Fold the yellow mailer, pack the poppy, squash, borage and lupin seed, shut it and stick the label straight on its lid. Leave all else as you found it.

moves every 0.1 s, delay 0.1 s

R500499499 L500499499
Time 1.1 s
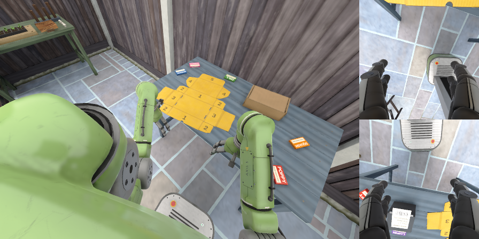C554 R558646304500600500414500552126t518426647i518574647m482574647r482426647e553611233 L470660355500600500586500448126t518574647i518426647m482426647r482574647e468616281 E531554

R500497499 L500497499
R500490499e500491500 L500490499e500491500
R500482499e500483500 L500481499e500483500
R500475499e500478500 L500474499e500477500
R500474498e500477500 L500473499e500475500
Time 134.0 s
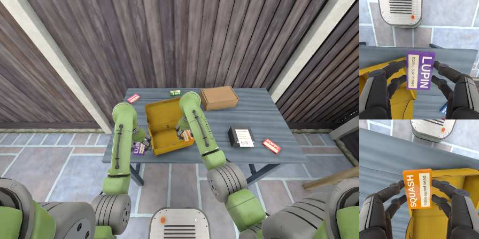C552 R510662354499600504404500472051t518465646i518532646m482533646r482467646e538616282 L453659332500600500400500500050t518535646i518468646m482467646r482533646e454618258 E500552

R474528525
R484537520
R492541512
R497539506
R500530502
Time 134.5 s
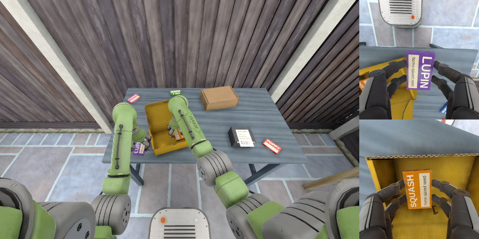C552 R501680363499600503405500470051t518465646i518532646m482533646r482467646e533618290 L453659331500600500400500500050t518535646i518468646m482467646r482533646e455618257 E500552

R501521500
R501516500502500500500
R501516499t500506499i500490498m500490498r500512498
R501510499t500502500i500497500m500497500r500504500
Rt500499500i500501500m500501500r500499500
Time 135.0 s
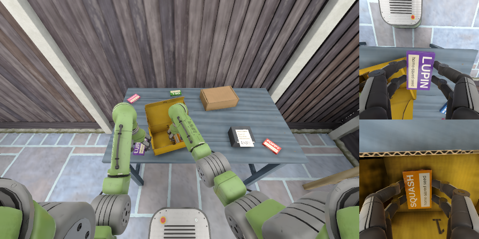C552 R501689364499600505405500470051t518465646i518532646m482533646r482466647e533621290 L453659332500600500400500500050t518535646i518468646m482467646r482533646e455618258 E500552

Rt500499500i500501500m500501500r500499500
R501500499t500498500i500502500m500502500r500498500
Rt500498500i500502500m500502500r500498500
Rt500494500i500507500m500506500r500494500
Ri500510500m500507500r500494500
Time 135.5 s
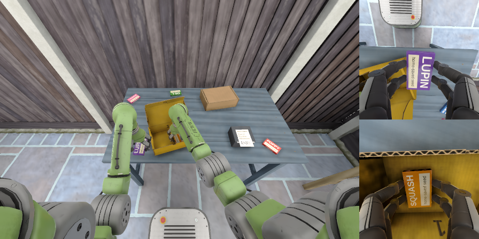C552 R501689364499600505405500470058t518461646i518535646m482537647r482463647e533621290 L453659332500600500400500500050t518535646i518468646m482467646r482533646e455618258 E500552

Rt500497500i500511500
Rt500499500i500509500m500503500
R501495498i500507500
R502473494i500504500r500499500
R505450488500500500500i500499500 L504499501500499500500
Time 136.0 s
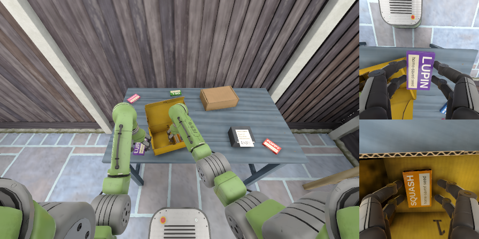C552 R502685363499600505405500470073t518458646i518547646m482542647r482458647e534621289 L453659331500600500400500500050t518535646i518468646m482467646r482533646e455618257 E500552

R510440481498500500500i500496500 L523500509501493500500
R518445475497501499500t500497500i500499500m500504500r500496500 L543501519503487501500
R530457472496503499500t500494500i500502500m500506500r500494500 L553503526503484501500
R541469471496506499500e519495479 L552504530503485500500
R552482471497508499500 L543509532503487500500
